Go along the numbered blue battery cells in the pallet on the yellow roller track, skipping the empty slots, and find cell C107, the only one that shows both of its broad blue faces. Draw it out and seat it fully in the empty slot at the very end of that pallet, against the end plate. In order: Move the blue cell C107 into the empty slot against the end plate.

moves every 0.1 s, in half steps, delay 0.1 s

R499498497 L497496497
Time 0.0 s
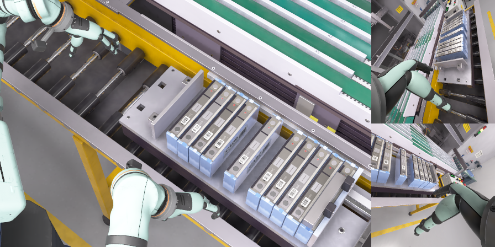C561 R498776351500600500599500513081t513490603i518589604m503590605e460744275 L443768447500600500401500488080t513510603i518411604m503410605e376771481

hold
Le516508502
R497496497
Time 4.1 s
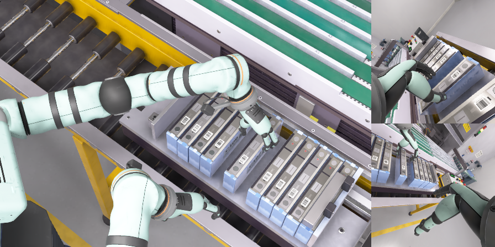C561 R498776351500600500599500513081t513490603i518589604m503590605e460744275 L537800406500600500421500561049t513492604i518430606m504430605e455787429

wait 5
L497516501500502500500t500497500i500502500m500503500
L499534504t500495500i500504500m500505500
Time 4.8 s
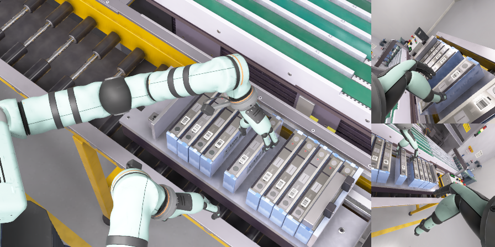C561 R498776351500600500599500513081t513490603i518589604m503590605e460744275 L537801406500600500421500561049t513491604i518430606m504430605e454788429

L497534501t500494500i500504500m500505500
L496526501t500495500i500505500m500505500
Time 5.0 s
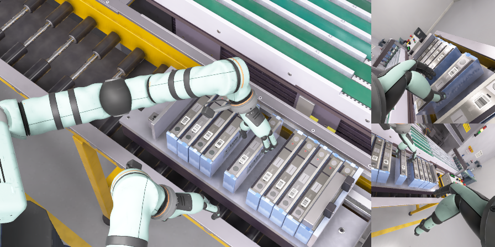C561 R499776351500600500599500513081t513490603i518589604m503590605e460744275 L537806406500600500421500562042t513488604i518433606m504434605e454791430

L496516501t500496500i500505500m500505500
L496506499t500496500i500506500m500505500
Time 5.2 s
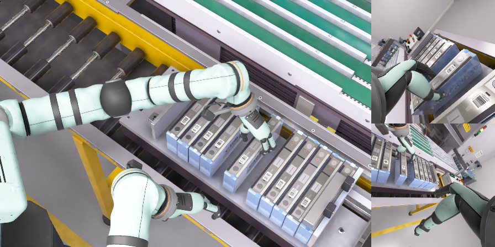C561 R499776351500600500599500513081t513490603i518589604m503590605e460744275 L537808407500600500421500562037t513485605i518436606m504436605e454793430

Lt500496500i500506500m500501500
Lt500496500i500501500
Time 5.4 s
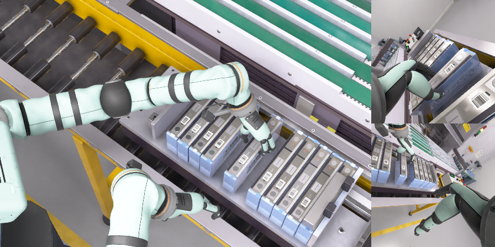C561 R498776351500600500599500513081t513490603i518589604m503590605e460744275 L537808406500600500421500562034t513484605i518438606m504438606e454793430

L496498501t500496500m500499500
Lt500499500
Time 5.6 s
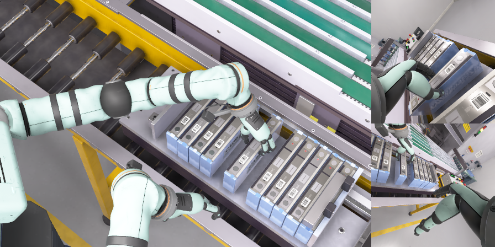C561 R499776351500600500599500513081t513490603i518589604m503590605e460744275 L538808406500600500421500562032t513482605i518437606m504437605e454793430

Lt500490498i500511498m500505499
Lt501479493i499519495m500510497
Lt503470488i499525492m500513496
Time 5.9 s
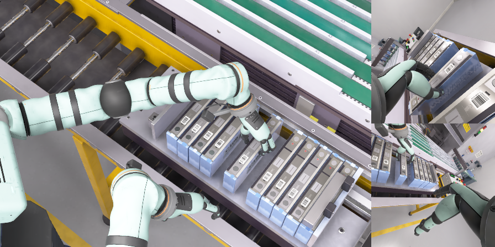C561 R498776351500600500599500513081t513490603i518589604m503590605e460744275 L537808406500600500421500562029t513480604i518438606m504438605e454793430

Li499523492m500511496
Lt503470488i500523492m500511496
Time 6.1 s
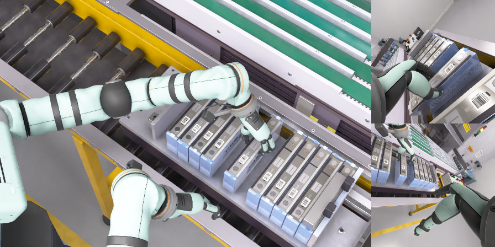C561 R498776351500600500599500513081t513490603i518589604m503590605e460744275 L538808406500600500421500562027t513479604i518440605m503439605e454793430

L494490500
L494482500
L496466499502500501500
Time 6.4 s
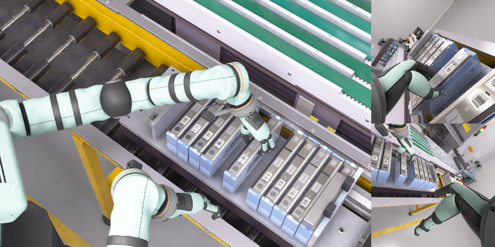C561 R499777351500600500599500513081t513490603i518589604m503590605e460744275 L538808407500600500421500562027t513480604i519440605m503439605e454793431

L494444498
L491418495502500501500
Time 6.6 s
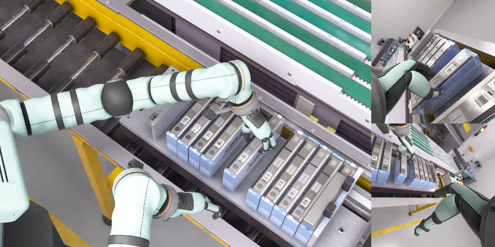C561 R499777351500600500599500513081t513490603i518589604m503590605e460744275 L538806407499600500421499562027t513480604i519440605m503439605e454791430

L491394497502500501500
L484390503502500501500
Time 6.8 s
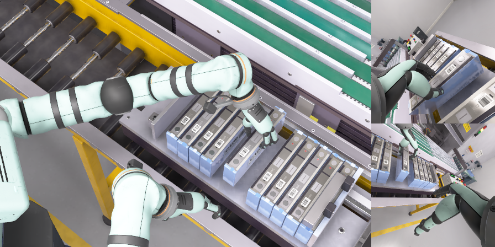C561 R499776351500600500599500513081t513490603i518589604m503590605e460744275 L538797407498600501421498562027t513480604i519440605m503439605e455786428

L473404511503500503500
L451434529
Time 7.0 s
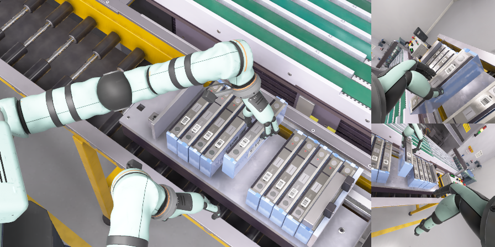C561 R499776351500600500599500513081t513490603i518589604m503590605e460744275 L536784408497600502421496562027t513480604i519440605m503439605e455773425

L431460544501500503500
L423482555503500503500
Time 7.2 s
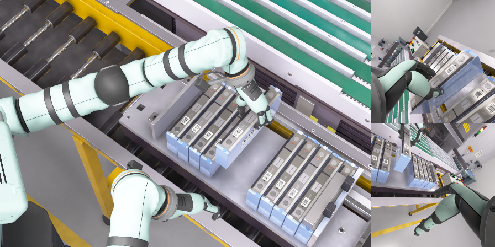C561 R499776351500600500599500513081t513490603i518589604m503590605e460744275 L531781411497600503421496562027t513480604i519440605m503439605e454773428

L420488557503500503500
L421490555502500505500
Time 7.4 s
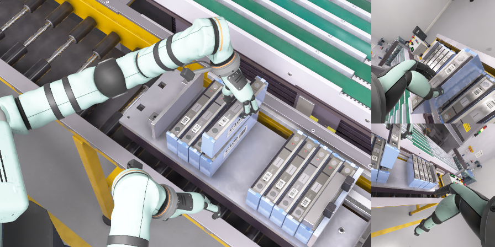C561 R499776351500600500599500513081t513490603i518589604m503590605e460744275 L523780418496600504421495562027t513480604i519440605m503439605e452779436

L422490553
L422490553501500504500
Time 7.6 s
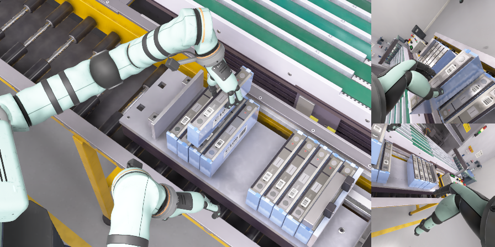C561 R499776351500600500599500513081t513490603i518589604m503590605e460744275 L515780424495600505421493561027t513480604i519440605m503439605e448783444

L424492554502500505500
L432496548502500505500
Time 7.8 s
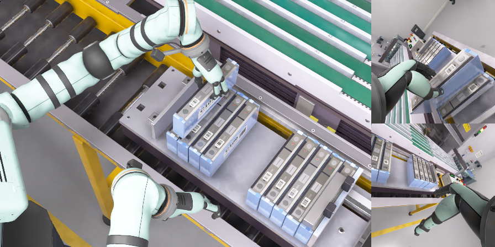C561 R499776351500600500599500513081t513490603i518589604m503590605e460744275 L505780432494600506421492561027t513480604i519440605m503439605e439785456

L442502539
L459510526501500504500
